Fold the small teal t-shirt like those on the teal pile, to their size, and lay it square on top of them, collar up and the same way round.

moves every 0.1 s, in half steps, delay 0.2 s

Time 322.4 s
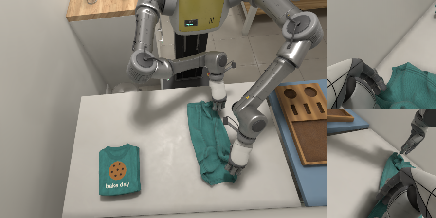C563 R552724367500600500509500400034t514526634i525575636m506576635r489577631e466648372 L553716292500600500530500595038t514477634i525422635m507422635r489421631e609629384

hold
hold
L498498504
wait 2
R500498502500502500500 L501498508500496500500
R500500502500504500500 L501498512500492500500
R500502502498508500500 L501500516500488498500e494498500
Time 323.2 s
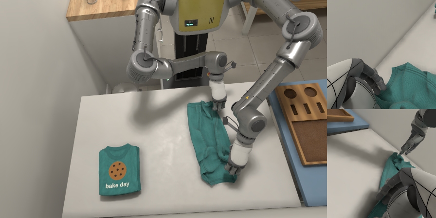C563 R552724367500600500509500400034t514526634i525575636m506576635r489577631e466648372 L553716292500600500530500595038t514477634i525422635m507422635r489421631e609629384

R498506502498510502500 L501506518500484498500e492498499
R498510502498512502500 L499512518500482500500e494506498
R498514500496512500500 L499518518500482500500
R500518500496510500500 L497528516500486500500
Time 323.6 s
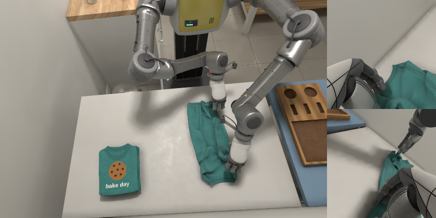C563 R551725367500600499502499400034t514526634i525575636m506576635r489577631e469649372 L553717295500600500519500598038t514477634i525422635m507422635r489421631e609628384

R500516502498508500500 L497530510500490500500
R500512502498504500500 L497526508
R498508502498502500500 L500518506500498500500
R498504502 L500510504
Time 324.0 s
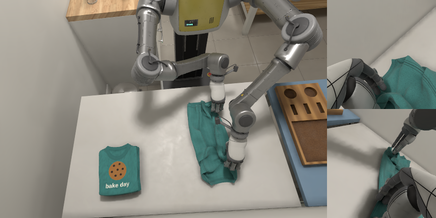C563 R551729366500600497495497400034t514526634i525575636m506576635r489577631e471653372 L553723298500600500510500600038t514477634i525422635m507422635r489421631e609632383

hold
hold
hold
hold
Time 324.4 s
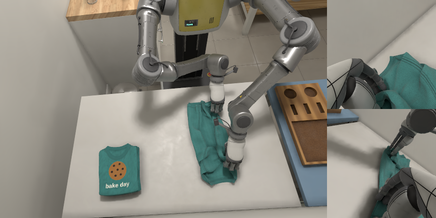C563 R551730366500600497494497400034t514526634i525575636m506576635r489576631e471654372 L553725298500600501509499600038t514477634i525422635m507422635r489421631e609633383

hold
hold
L500498500
hold
L500498502
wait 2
Lt500499500i500501500m500502500r500502500
Lt501496500i500504500m500505500r500505500
Li500504500m500505500r500505500
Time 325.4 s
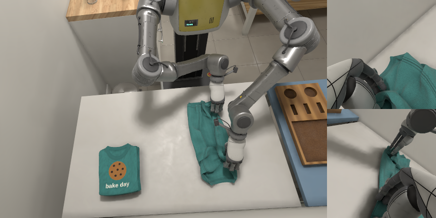C563 R551730366500600497494497400034t514526634i525575636m506576635r489576631e471654372 L553725298500600501509499600038t514476634i525422635m507422635r489422631e609633383

Lt501496500i500505500m500504500r500504500
hold
Lt500492499i499504499m500503499r500504500
Lt502480495i499511497m500507498r500506500
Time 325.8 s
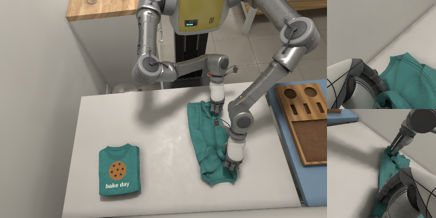C563 R551730366500600497494497400034t514526634i525575636m506576635r489576631e471654372 L553725298500600501509499600028t515472634i525428635m507428635r489427631e609633383

Lt503472490i498515495m500509497
Lt502475490i499515495m500509497r500504500
Lt502475487i498516494m499510497r500504500
Lt502474486i498518493m499509497r500504500
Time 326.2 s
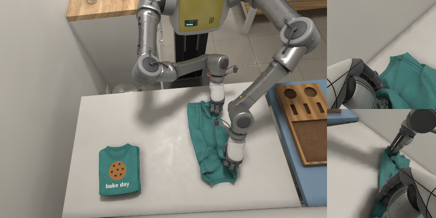C563 R551730366500600497494497400034t514526634i525575636m506576635r489576631e471654372 L553725298500600501509499600001t518453629i524437633m507436633r489433631e609633383

Lt503473485i498520492m500509497r500504500
Lt503472484i498522491m500509497r500504500
Lt503472484m500510496r500504500
Lt503473484i492521491m499511496r500504500
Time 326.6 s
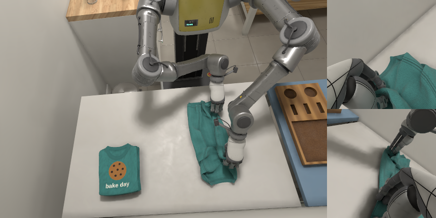C563 R551730366500600497494497400034t514526634i525575636m506576635r489576631e471654372 L553725298500600501509499600000t519450629i530439634m506439633r489439631e609633383

Lt503472484i489518492m499512495r500503500
Lt503473484i491521490m499512495r500502500
Lt503473484i496527488
Lt503473484r500501500
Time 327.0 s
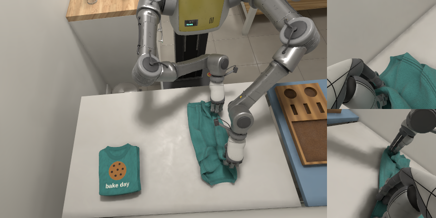C563 R551730366500600497494497400034t514526634i525575636m506576635r489576631e471654372 L553725298500600501509499600000t519448629i525435636m505442633r489443631e609633383

Lt503473484m501511495
Lt503472484i496528487r500501500
R500500502 Lt503472483r500501500
R500502502 Lt503472483m499512495r500501500
R500502502 Lt503471483i495529487r500501500
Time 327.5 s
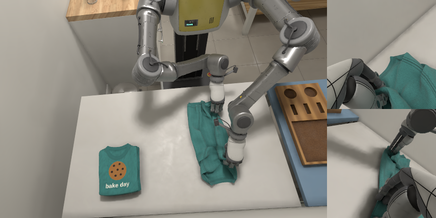C563 R551730366500600497494497400034t514526634i525575636m506576635r489576631e471654372 L553725298500600501509499600000t519448629i525436636m506442634r489444631e609633383

Lt503471483
R500500502 Lt503471483m500512494r500501500
R500502502 Lt503470482i495529486r500502500
Lt503470482m501512494
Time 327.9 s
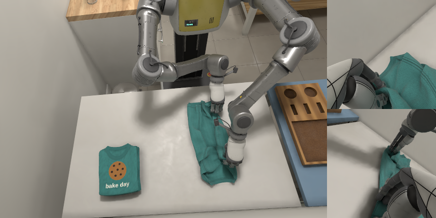C563 R551730366500600497494497400034t514526634i525575636m506576635r489576631e471654372 L553725298500600501509499600000t519449630i526436636m505442635r489445631e609633383

R500500502 Lt503470482i495530486
R500500502 Lt503470482
R500502502 Lt504470482m500513494
Lt504470481m499513493
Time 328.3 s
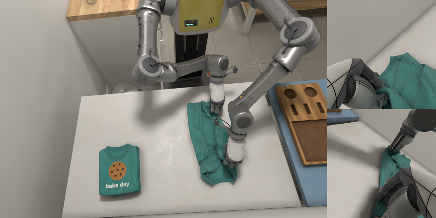C563 R551731366500600497494497400034t514526634i525575636m506576635r489576631e471655372 L553725298500600501509499600000t519448630i525435637m506442635r489447631e609633383

Rt500502500i500498499m500499500r500498500 Lt504470481
R498502502t500505499i500496499r500495500 Lt504469481i495531485
Rt501512497i500493498m500497499r500494500 Lt504470481
R500502502t501518495i499490498m500496499 Lt504470481
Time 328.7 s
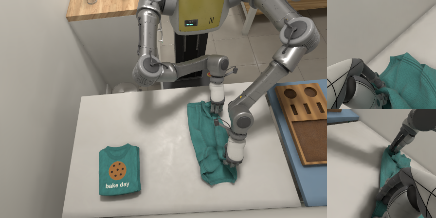C563 R551731366500600496494496400030t515528634i525573635m506575635r489574631e471655372 L553725298500600501509499600000t519448630i525435637m503444634r489447631e609633383

Rt501515496m500496499r500497500 Lt504470481
Rt500507498r500497500 Lt504470481
R500502502t498498501i500499500m500498500r500497500 Lt504470481
Rt498494503i501501501m500499501r500497500 Lt504470481
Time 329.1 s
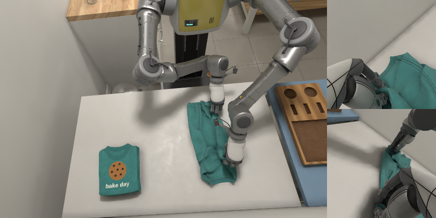C563 R551731366500600496494496400007t518544630i524564633m506571633r489569631e471655372 L553725298500600501509499600000t519448630i525435637m503444634r489447631e609633383

Rt498493502i501503501m500500501 Lt504470481
R500502502t498495502r500498500 Lt504470481
Rt499497501m500500501r500498500 Lt504470481
R498502502500500500500t499497501i500502501r500499500 Lt504470481
Rt499496501m500501501r500502500 Lt504470481
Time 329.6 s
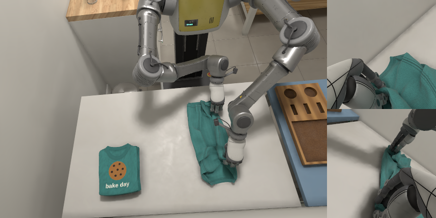C563 R551731366500600496495496400016t516536633i525567634m506570634r489566632e471655372 L553725298500600501509499600000t519448630i525435637m503444634r489447631e609633383

R500504502t499497501i500503501 Lt504470481
Rt500507499i500498500m500500501r500499500 Lt504470481
R500502504t501516496i499493498m500498500 Lt504470481
Rt502524491i499487496m500495499r500498500 Lt504470481
Rt503529486i498483493m500491497r500498500 Lt504470481
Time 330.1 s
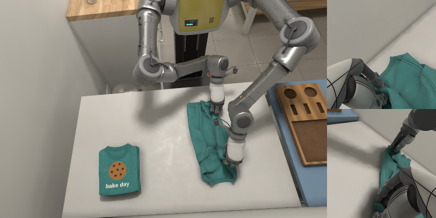C563 R551731366500600496495496400011t517541633i524565635m506570634r489567632e471655372 L553725298500600501509499600000t519448630i525435637m503444634r489447631e609633383

R498502502t502526486i498484493m500491497r500498500 Lt504470481
Rt503528484i497481492m500491498r500498500 Lt504470481
Rt503529483i497480491r500498500 Lt504470481
R500502502t503527485i498480492m499492498r500498500 Lt504470481
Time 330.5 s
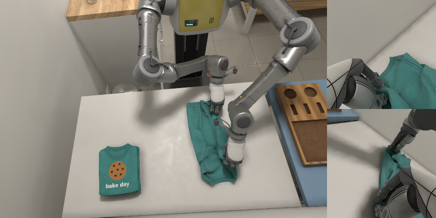C563 R551732366500600496495496400000t519549630i524563634m507564633r489564631e471655372 L553725298500600501509499600000t519448630i525435637m503444634r489447631e609633383

Rt503528484i499478491m499492497r500497500 Lt504470481
Rt503530483i499476490 Lt504470481
Rt503530482m500491497r500498500 Lt504470481
Rt503530482i500474489r500498500 Lt504470481
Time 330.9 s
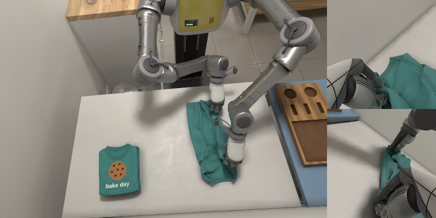C563 R551732366500600496495496400000t519550630i521565635m506562633r489562632e471655372 L553725298500600501509499600000t519448630i525435637m503444634r489447631e609633383

Rt503530482 Lt504470481
Rt503530482i503473488 Lt504470481
Rt503530482m500491497r500498500 Lt504470481
Rt503530482i499472488m500491496 Lt504470481
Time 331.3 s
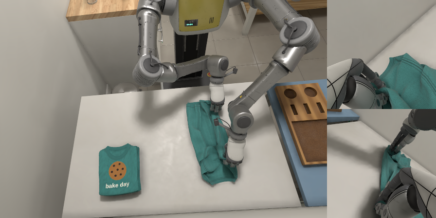C563 R551731366500600496495496400000t519551630i522565636m506562633r489561632e471655372 L553725298500600501509499600000t519448630i525435637m503444634r489447631e609633383

Rt503530482m500490496 Lt504470481
Rt503530482 Lt504470481
Rt504531481i496472487m500489495r500498499 Lt504470481
Rt504531481 Lt504470481
Rt504531481 Lt504470481
Rt504531481r500498500 Lt504470481
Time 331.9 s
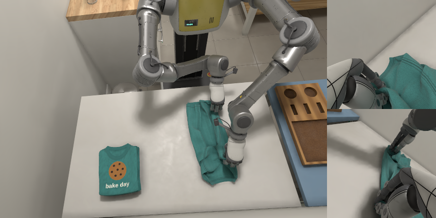C563 R551731366500600496495496400000t519552630i526564636m506562634r489559632e471655372 L553725298500600501509499600000t519448630i525435637m503444634r489447631e609633383

Rt504531481 L502496502t504470481
R500500502t504531481 L502494502t504470481
R502496502t504531481 L504490502t504470481
R506488502502500500500t504531481m500488495 L508484505t504470481
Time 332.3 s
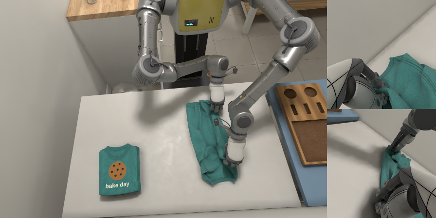C563 R551731366500600496495496400000t519552630i527564636m506562634r489558632e471655372 L553724298500600500509499600000t519448630i525435637m503444634r489447631e609633383

R508480505504498500500t504531481 L514478505498500500500t504470481m502511494
R512474505t504531481 L518476505t504470481
R516472505502498498500t504531480r500499500 L522476504t504470481e508482505
R518476505504496498500t504531480i493472487 L526478504t504470481
